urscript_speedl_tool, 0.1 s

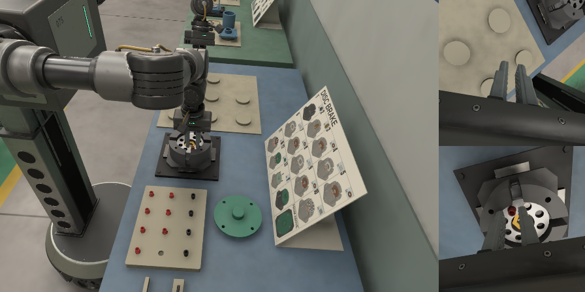R -43 680 702, 0 100 0, -100 0 4, 20. L -42 583 1026, -2 90 -44, -74 -31 -60, 12. Base. Camera 769, 4 70 71, 100 -6 0

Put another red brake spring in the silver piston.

speedl(in_tool([0.158, 0.026, -0.016, 0.00, 0.00, 0.00]), a=5) # right
rq_move(208) # right
speedl(in_tool([0.000, 0.000, 0.000, 0.00, 0.00, 0.00]), a=5) # left
rq_move(227) # left
set_base([0.000, 0.000, 0.00])
